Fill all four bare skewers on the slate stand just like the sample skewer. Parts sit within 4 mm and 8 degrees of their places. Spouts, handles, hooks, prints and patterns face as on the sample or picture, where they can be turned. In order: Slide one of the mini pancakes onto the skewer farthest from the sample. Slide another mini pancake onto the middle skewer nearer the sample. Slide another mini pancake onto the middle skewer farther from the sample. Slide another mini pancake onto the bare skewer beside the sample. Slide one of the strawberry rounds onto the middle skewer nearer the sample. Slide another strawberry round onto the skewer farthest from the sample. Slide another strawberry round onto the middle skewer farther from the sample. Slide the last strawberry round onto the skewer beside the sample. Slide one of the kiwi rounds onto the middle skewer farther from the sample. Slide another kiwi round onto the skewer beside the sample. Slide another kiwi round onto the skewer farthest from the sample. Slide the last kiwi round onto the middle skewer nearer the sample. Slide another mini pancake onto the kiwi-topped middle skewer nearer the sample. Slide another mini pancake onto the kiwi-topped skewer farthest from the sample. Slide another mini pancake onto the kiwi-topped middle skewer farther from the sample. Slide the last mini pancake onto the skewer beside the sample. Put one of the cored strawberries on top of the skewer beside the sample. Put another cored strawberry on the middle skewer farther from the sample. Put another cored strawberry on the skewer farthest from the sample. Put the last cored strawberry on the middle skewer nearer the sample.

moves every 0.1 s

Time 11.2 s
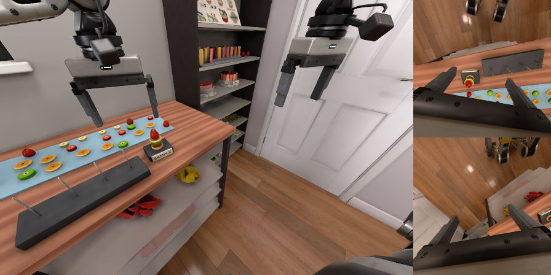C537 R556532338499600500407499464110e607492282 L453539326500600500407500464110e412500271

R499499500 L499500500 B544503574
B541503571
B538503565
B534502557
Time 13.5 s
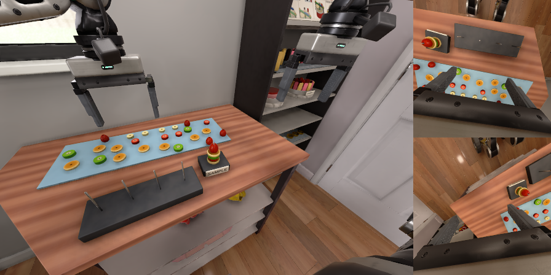C537 R559531340491600503401491488110e609495285 L454539326500600500407500464110e410500271

R507499504501521509500e510510492
R507499505500523510500e510512492
R507499505499525511500e510514493
R507499506498527512500e510515494
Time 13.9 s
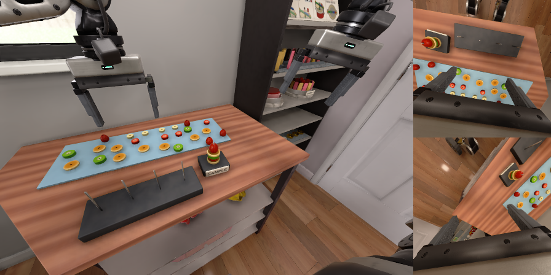C537 R562530342478597508405476522110e613500281 L454539326500600500407500464110e410500271

R506500507497528514500e510516494
R505501508495529515500e510519495
R503501508494529516500e509521497
R501500509492529517500
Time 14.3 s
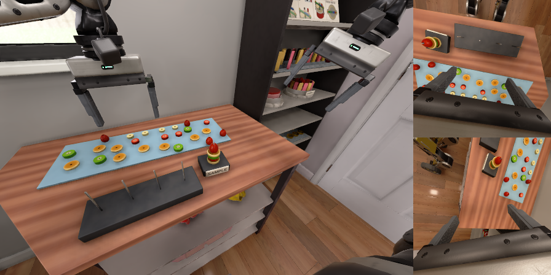C537 R564531345461591515431461561110e617508279 L454539326500600500407500464110e410500271

R499500510490530519500
R497500512488530520500
R494500512486529520500e504525506
R490499512484527521500e502525509
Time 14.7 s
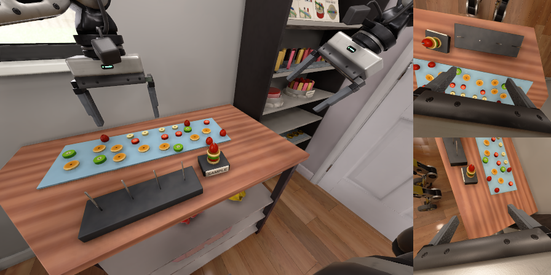C537 R563530350444580520477462589110e620518280 L454539326500600500407500464110e410500271

R487498514483526521500e500524511
R484497514481525521500e499522512
R480495514479523522500e496521514
R477493514477521521500e494520516
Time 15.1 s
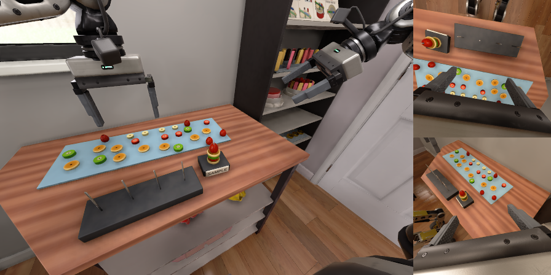C537 R555529356428565523521489597110e619528285 L454539326500600500407500464110e410500271

R474490513476519520500e492516518 Le500498500
R471487513475518520500e491512519
R467488512475515518500e488510523
R460496511477508513500e483508528
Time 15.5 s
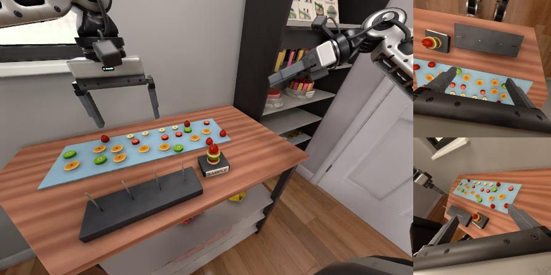C537 R543525361417551521542534584110e614535294 L454539326500600500407500464110e410500271

R452505509483500506500e478504533
R448510507489495500500e474500534
R447510504493494496500e471494534
R447508500494494493500e470488531
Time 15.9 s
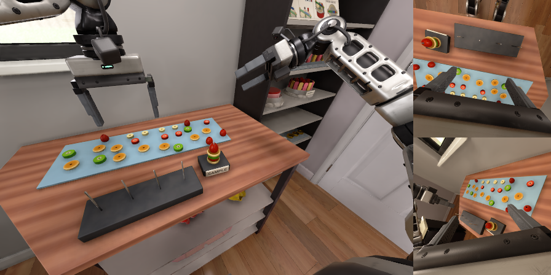C537 R520527364415552507538551577110e603534309 L454539326500600500407500464110e410500271

R449507497496494491500e469483527 Le499499499
R452505495498495489500e470478522
R457504495500497488500e470475519
R462503495501498487500e470473515
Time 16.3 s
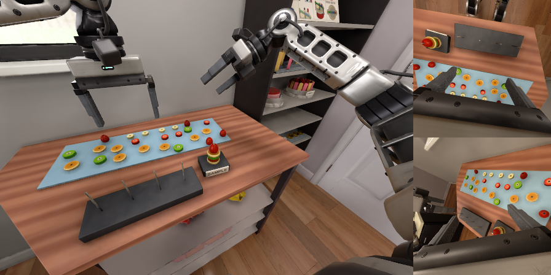C537 R499530362424565498540548578110e589526319 L454539326500600500407500464110e410500271

R467502496502499486500e470470511
R472501497504501486500e474470506
R478500498506502487500e476470503
R483499500506502487500e477471500
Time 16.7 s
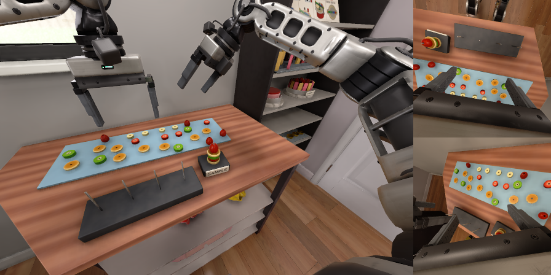C537 R487531361440580503549534580110e577512322 L454539326500600500407500464110e410500271

R487497502506503488500e478472498
R490496502507504489500e481474496
R493496503507504490500e484477495
R495495504507504491500e485479494
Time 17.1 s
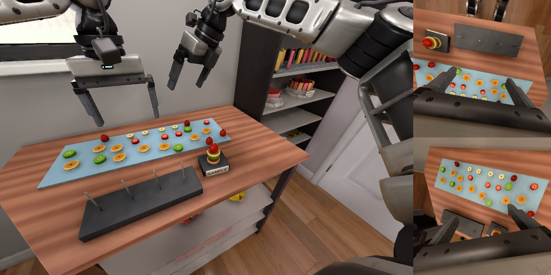C537 R482529361455588514558517580110e568501321 L454539326500600500407500464110e410500271

R498495504506504492500e487481493
R499494504505504494500e490485494
R500494504505503495500e492487495
R500496503504502496500e494490495
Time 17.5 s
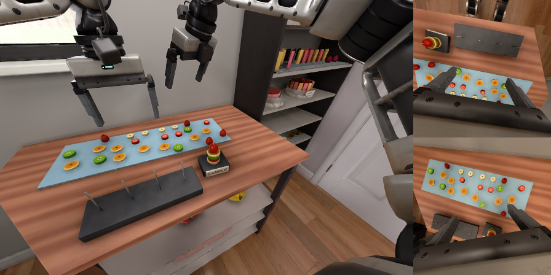C537 R481527363465590524563504578110e563494318 L454539326500600500407500464110e410500271

R500497502503502497500e495493496
R500498501
hold
hold
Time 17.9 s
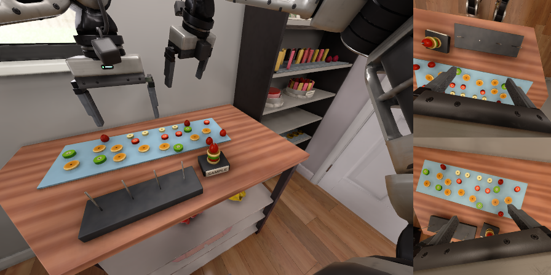C537 R481526364468591527564500576110e562492317 L454539326500600500407500464110e410500271

R497506500500500500460 L498502501500495500460
R493513501500500500460 L496505503500490500460
R488521501500498500460 L493510505500482500460
R486526501500496500500 L490513507500475500478
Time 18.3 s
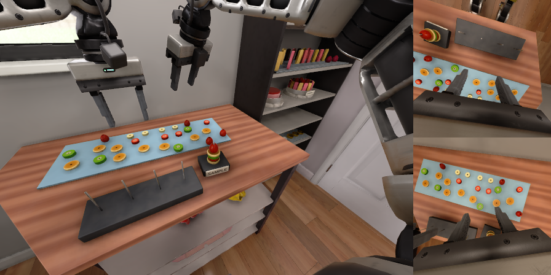C537 R478531364467591527564500577050e561494318 L452541328500600500413500450063e410500271

R484529501500496500500 L487515509500469500500
R484529501500496500500 L486516511500466500500
R484529501500496500500 L485517511500465500500
R485529501500496500500 L485517511500465500500
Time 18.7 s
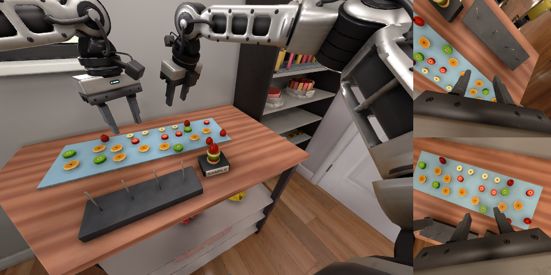C537 R472544364466591525559500581050e556499322 L446548332500600500448500415050e408503271

R484529501500495500500 L485517511500465499500
R484529501500495500500 L485518511500465499500
R484529501500496500500e487511505 L484517512500465496500
R484529501500496500500e487510504 L484516512500465493500
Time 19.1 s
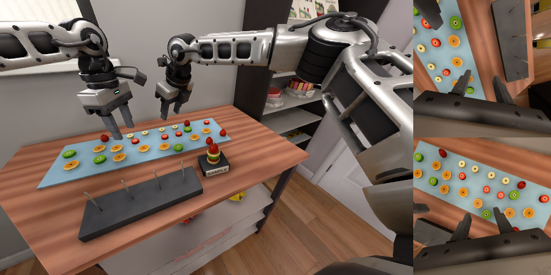C537 R465557365465591522553500585050e551505325 L439555337503600500498500400050e406507272

R484529501501496500500 L482516511501464492500
R485529501500496500500 L482517511502464493500
R485529500500495501500 L483517511503465493500e487505491
R486529501500496501500 L483516511505465493500e485506490
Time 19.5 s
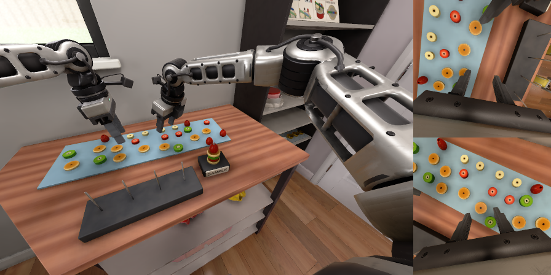C537 R458570365463591520547500588050e545511327 L432563342513599507550500413050e401511269

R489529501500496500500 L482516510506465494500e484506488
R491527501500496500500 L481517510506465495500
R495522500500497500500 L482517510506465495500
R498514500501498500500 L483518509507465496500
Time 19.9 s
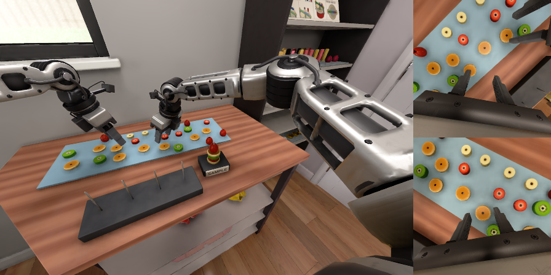C537 R454580365462591518543501590050e540518328 L425569346513597521584500445050e395513265

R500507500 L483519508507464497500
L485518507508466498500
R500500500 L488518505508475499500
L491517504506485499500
